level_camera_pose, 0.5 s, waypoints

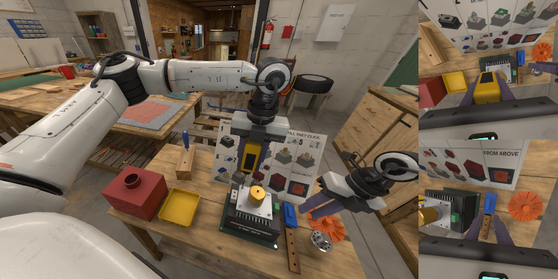R 327 467 218, -27 96 8, 92 29 -28, 34. L 122 328 297, 0 100 0, 96 0 -29, 42. Base. Camera 576, 0 61 79, 100 0 0
R582617304473596508592529472034 L530582324500600500596500471042 B500500500

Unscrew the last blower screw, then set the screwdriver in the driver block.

R582617305473596508592529472034 L530585324500600500596500471032
